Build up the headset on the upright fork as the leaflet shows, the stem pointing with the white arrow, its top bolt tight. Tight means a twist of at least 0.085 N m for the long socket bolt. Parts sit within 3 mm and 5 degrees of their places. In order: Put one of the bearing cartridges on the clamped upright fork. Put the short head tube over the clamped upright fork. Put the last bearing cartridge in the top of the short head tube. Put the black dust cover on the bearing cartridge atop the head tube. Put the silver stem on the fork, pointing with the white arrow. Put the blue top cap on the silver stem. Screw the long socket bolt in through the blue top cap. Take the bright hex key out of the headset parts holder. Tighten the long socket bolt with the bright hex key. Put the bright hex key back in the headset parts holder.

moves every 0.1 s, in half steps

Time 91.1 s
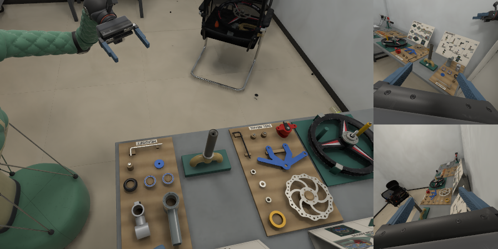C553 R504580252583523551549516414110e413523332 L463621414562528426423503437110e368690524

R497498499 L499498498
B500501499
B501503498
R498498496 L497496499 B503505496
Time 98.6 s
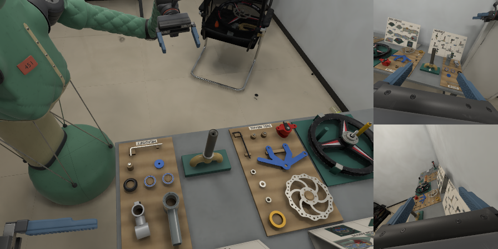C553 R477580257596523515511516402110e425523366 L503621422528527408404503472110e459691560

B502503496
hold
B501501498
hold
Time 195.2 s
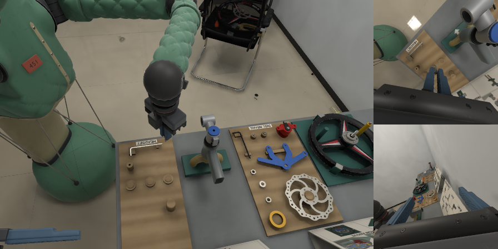C553 R472581254597523510507516401110e425523367 L492643348500600500571500429009e500606473

L584438512500452500500
L581440511499452498500e488440499
L582442509499452498500e486434494
L579442511499452498500
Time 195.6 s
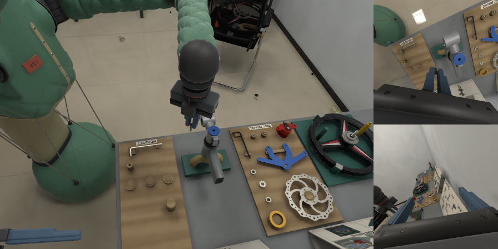C553 R472581254597523510506516401110e425523367 L510631350500600500591500458009e497594474

L567462510500456500500
L558478509500460500500
L543494506499468498500
L529504506499474498500
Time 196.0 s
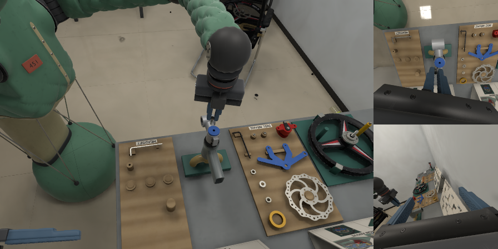C553 R472581254597523510507516401110e425523366 L525625351500600500600500490009e496590473

L515514504500484500500
L504520505500492500500
L499516503499496498500
L499506503
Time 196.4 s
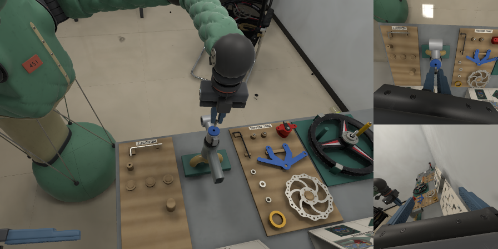C553 R472581254597523510507516401110e425522366 L528629351500600500600500499009e497592473

L499500503500500500500
hold
hold
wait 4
L496498502
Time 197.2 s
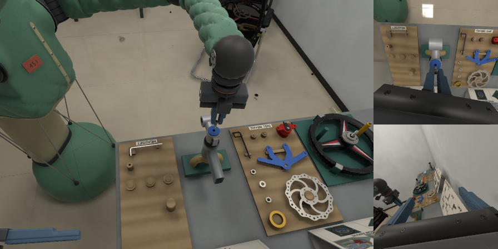C553 R472581254597523510507516401110e425522366 L528629351500600500600500499009e497592473

L496500502
L496504502
L497508504
L497510504
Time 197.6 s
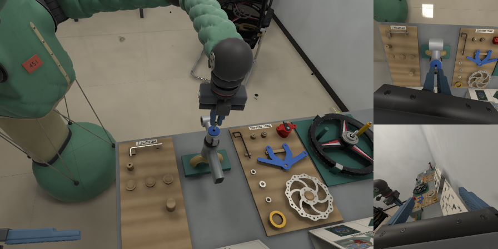C553 R472581254597523510507516401110e425522366 L527631351500600500600500499009e497593473

L497510504
L496510502
L496508502
L499506503
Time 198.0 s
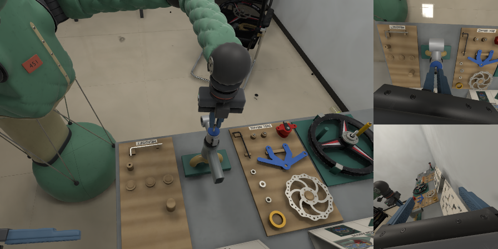C553 R472581254597523510507516401110e425522366 L527633351500600500600500499009e498594474

L499502503
hold
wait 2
L499498503
L499500503
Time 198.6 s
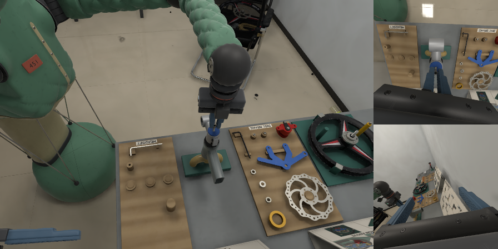C553 R472581254597523510507516401110e425522366 L527634351500600500600500499009e498595474

L498504501
L498508501
L498510501
L498510501
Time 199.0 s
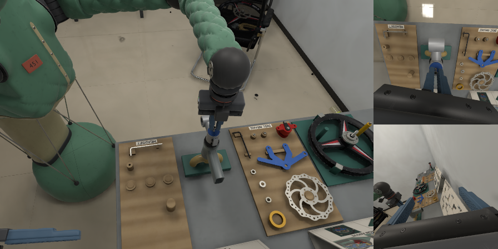C553 R472581254597523510507516401110e425522366 L527636351500600500600500499009e498596474

L498510501
L496508502
L496504502
hold
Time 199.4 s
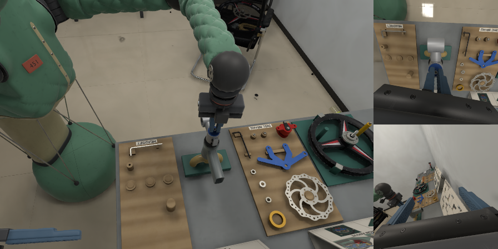C553 R472581254597523510507516401110e425522366 L528638351501600500600499499008e498597474

L495500503
hold
hold
L495500503501546502500
L495500503501592502500
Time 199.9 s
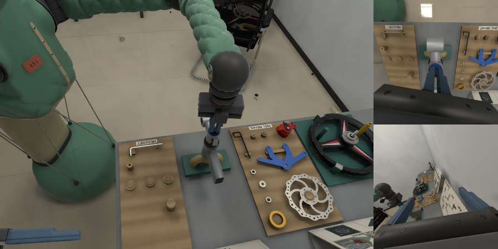C553 R472581254597523510507516401110e425522366 L528638351501600500599499487008e498597474

L495500503500614500500
L495500503500616500500
L495500503500616500500
L495500503501616502500
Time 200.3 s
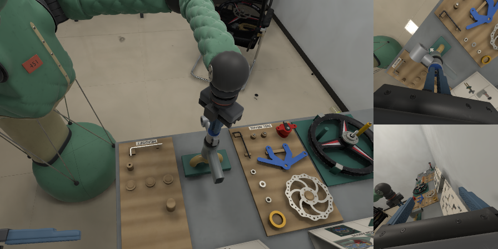C553 R472581254597523510507516401110e425522366 L528638351501600500566499425008e499600474

L495500503501616502500
L493500504500616500500
L493500504500616500500
L493500504501616502500
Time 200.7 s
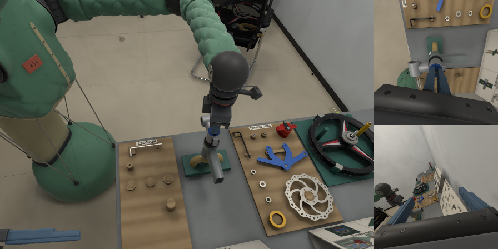C553 R472581254597523510507516401110e425522367 L528638351501600499490499401008e499602473

L493500504501616502500
L493500504501616502500
L494500505502618499500
L494500505502614499500
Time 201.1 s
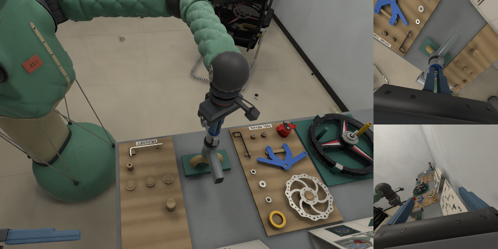C553 R472581254597523510507516401110e425522367 L528638351501600499413500450008e499604473

L494500505503616501500
L494500505503614501500
L494500505501616502500
L495500504501614502500
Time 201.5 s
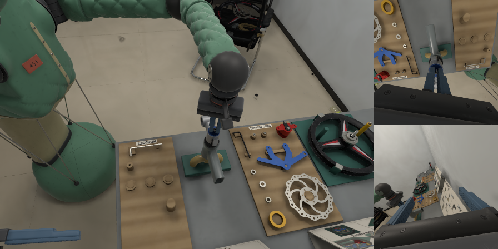C553 R472581254597523510507516401110e425522367 L528638351501600499405501532008e500606473

L495500504503612501500
L495500504502616499500
L495500504500618500500
L495500504501616502500
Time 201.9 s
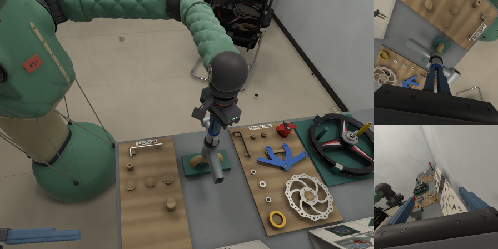C553 R472581254597523510507516401110e425522367 L527638351501600499458501591008e500607473

L495500504503616501500
L495500504502616499500
L497500504500616500500
L497500504500616500500
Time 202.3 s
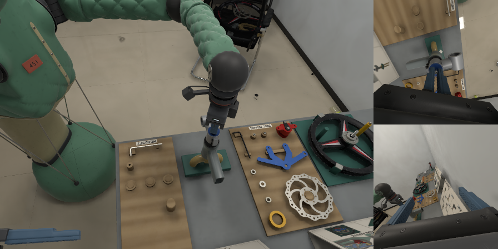C553 R472581254597523510507516401110e425522367 L527638351501600499530500595008e500608472

L497500504502616499500
L497500504502608499515
L496500502500568500511
hold
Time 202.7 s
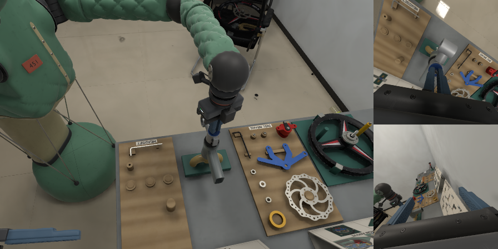C553 R472581254597523510507516401110e425522366 L528638351500600499589500545014e500609472

hold
L497496504500494500500e498500492
L497496504500454500500e496472495
L497494504500412500500
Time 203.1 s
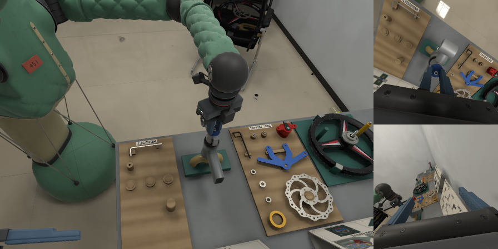C553 R472581254597523510507516401110e425523367 L527639351500600499588500547019e500606473

L497494504500390500500
L499498503501388502500e497496488
L499496503498386501500
L499496503498384501500
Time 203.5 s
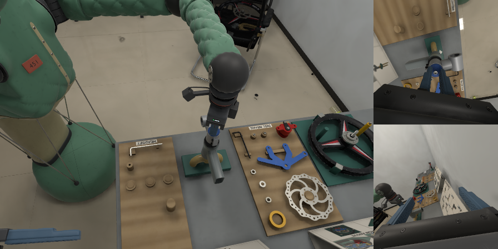C553 R472581254597523510507516401110e425523366 L527639351500600500518500598019e499602473

L497498504500386500500
L499496503500386500500
L498496501500388500500
L499496503498386501500
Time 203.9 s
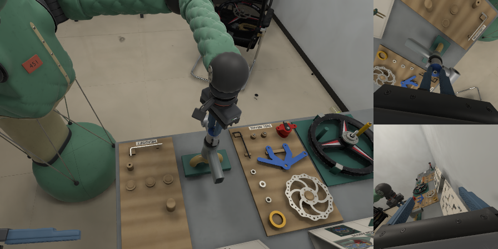C553 R472581254597523510507516401110e425523367 L527639351500600500448500585019e499600473

L496496502498386501500
L497496504500384500500
L497498504500386500500e497490488
L499498503500388500500
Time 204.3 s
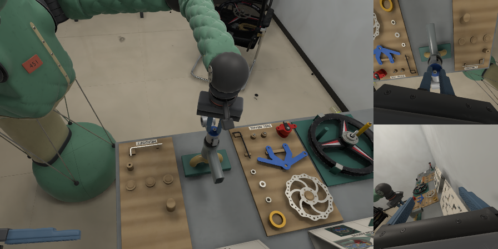C553 R472581254597523510507516401110e425523367 L527639351500600500400500508019e498597474

L499496503500388500500
L499496503500386500500
L499496503500388500500
L497496504500384500500
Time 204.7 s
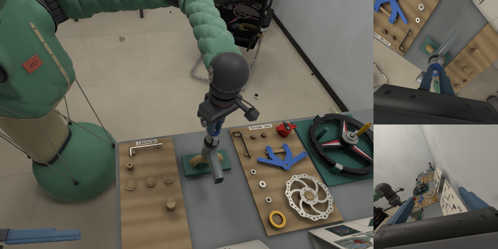C553 R472581254597523510507516401110e425523367 L527639351500600500420500440019e497594474

L496496502499386498500
L498496501499388498500
L499496503500388500500
L499498503498386501500e495488489
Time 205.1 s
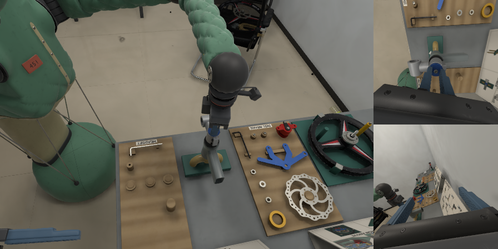C553 R472581254597523510507516401110e425523366 L527639351500600500500500400019e497590474

L497496504498384501500
L497496504500386500500
L497496504500386500500
L498496501500386500500
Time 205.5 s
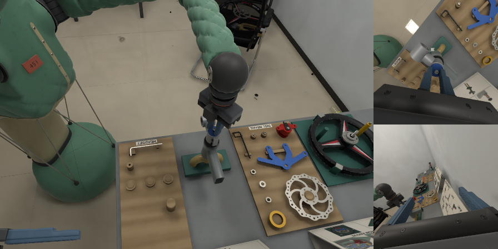C553 R472581254597523510507516401110e425523367 L527639351500600500574500433019e495585474

L499494503500386500500
L499498503498396501500
L499496503498434501500
hold
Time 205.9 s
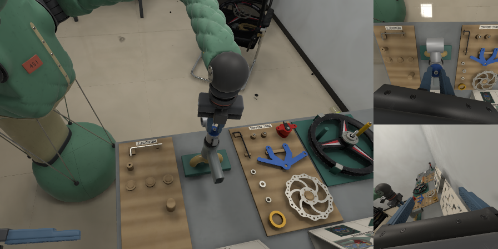C553 R472581254597523510507516401110e425523367 L527639351500600499600500497019e494581474

L496496502500496500500
hold
hold
L499496503500500500481
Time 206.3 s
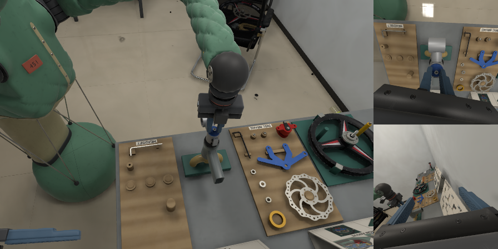C553 R472581254597523510507516401110e425523367 L527639351500600500600500499019e493581474

L499494503
L499494503
L496494502500508500500
L496494502500548500500
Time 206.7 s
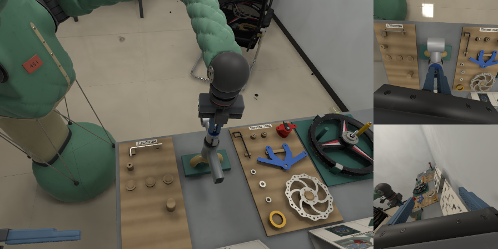C553 R472581254597523510507516401110e425523367 L528639351500600500600500499009e493581474

L496494502500590500500
L496494502500610500500
L496494502500616500500
L496494502500616500500
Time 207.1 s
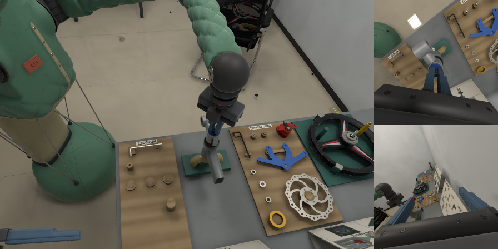C553 R472581254597523510507516401110e425523367 L528639351500600500574500433009e495586474

L496494502500616500500
L496494502500614500500
L495494503501614502500
L495494503501616502500e505526487
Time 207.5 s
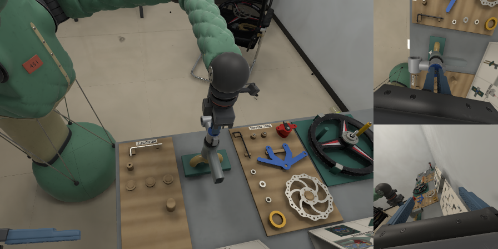C553 R472581254597523510507516401110e425523367 L528639351501600500509500400009e497591474

L495494503501614502500
L495494503498614501500
L495494504499616503500
L495494504501618502500
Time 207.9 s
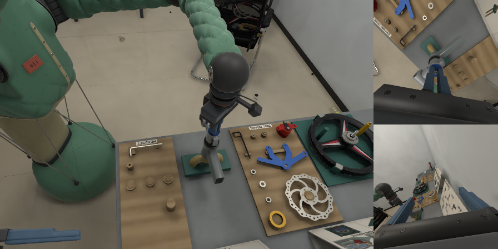C553 R472581254597523510507516401110e425522367 L528639351500600500425500433009e497594474

L495494504500614500500
L495494504500614500500
L497494504501616502500
L497494504501616502500
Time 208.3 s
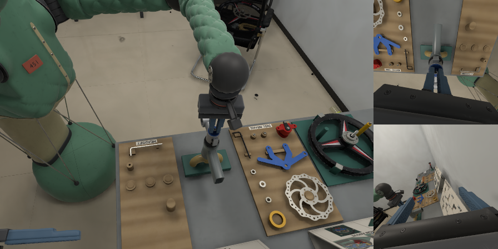C553 R472581254597523510507516401110e425522367 L528639351501600500400500510009e498598473

L497494504500616500500
L497494504500614500500
L497492504501614502500
L497492504501612502500
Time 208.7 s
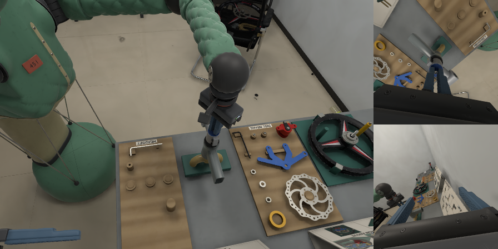C553 R472581254597523510507516401110e425522367 L528639351500600500434500575009e499601473

L497492504500612500500
L497492504500614500500
L497492504500612500500e499510489
L497492504500614500500
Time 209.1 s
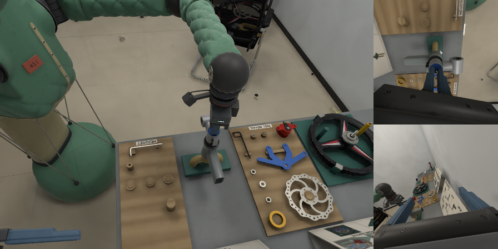C553 R472581254597523510507516401110e425522367 L528639351500600500520500598009e499603473

L497492504500614500500
L497492504500616500500
L497492504500606500515
L496492502500566500510
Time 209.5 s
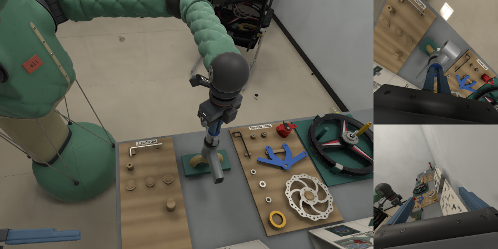C553 R472581254597523510507516401110e425522367 L528639351500600500585500553009e499604473

hold
L499496503500504500500
L499500503
hold
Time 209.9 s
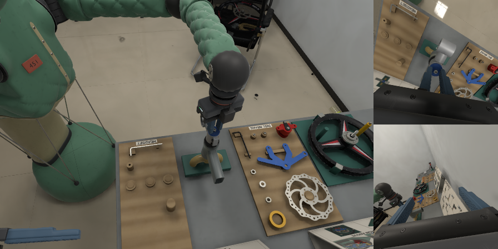C553 R472580254597523510507516401110e425522366 L527638351500600500590500543019e499604473

L498498501500492500500
L499496503500454500500
L497496504500412500500
L497496504500390500500
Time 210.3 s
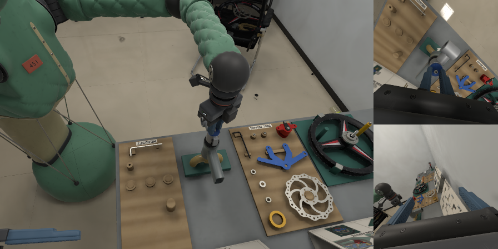C553 R472581254597523510507516401110e425523367 L527638351500600500572500569019e499604473

L499496503500386500500
L499496503500384500500
L499498503500386500500
L499498503500386500500
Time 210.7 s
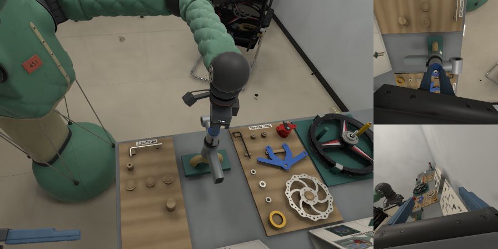C553 R472581254597523510507516401110e425523366 L528638351500600500498500600019e499602473

L497496504499386498500
L496496502499386498500e496492493
L496496502500386500500
L499496503498384501500
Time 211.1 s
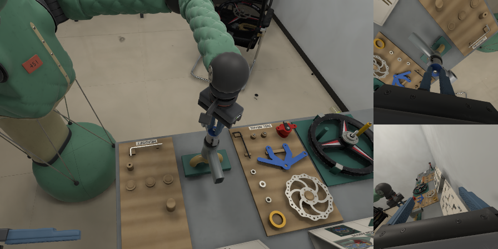C553 R472581254597523510507516401110e425523367 L527638351500600501431500573019e498599473

L499496503500388500500
L499496503500388500500
L496496502499384498500
L497496504499386498500
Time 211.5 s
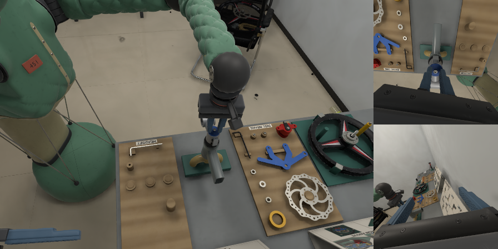C553 R472581254597523510507516401110e425523367 L527638351500600500400500499019e498597473

L499496503500386500500
L499496503500386500500
L499496503500384500500e495488489
L497496504500388500500
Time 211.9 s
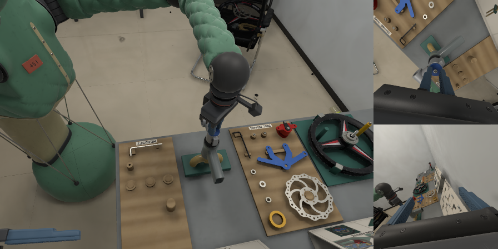C553 R472581254597523510507516401110e425523367 L527638351500600500442500418019e497593473

L497496504499386498500
L499498503499388498500
L499498503500386500500
L498496501500386500500
